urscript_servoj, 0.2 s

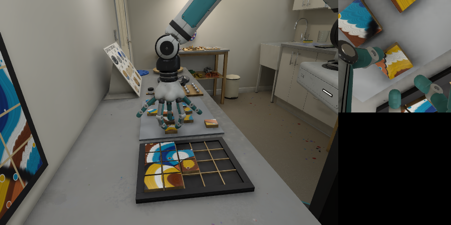R joints -11 39 98 0 42 -96, 606 113 50, 0 0 -100, -29 96 0, 55, tips 0 -36 147, 111 -36 131, 21 29 147, -21 29 146, -112 -36 129. Torso joints 710. Camera 451 714 364, 23 -88 -41, -97 -24 -4
servoj([-0.2005, 0.6871, 1.7158, 0.0070, 0.7364, -1.6723])
rq_move(166)
set_thumb([0.000, -0.036, 0.147])
set_index([0.111, -0.036, 0.131])
set_middle([0.021, 0.029, 0.147])
set_ring([-0.021, 0.029, 0.146])
set_little([-0.112, -0.036, 0.129])
set_torso([0.710])

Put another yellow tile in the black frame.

servoj([-0.1992, 0.7014, 1.7146, 0.0061, 0.7247, -1.6726])
set_thumb([0.000, -0.035, 0.147])
set_index([0.114, -0.037, 0.128])
set_middle([0.021, 0.028, 0.147])
set_ring([-0.020, 0.028, 0.147])
set_little([-0.112, -0.036, 0.130])
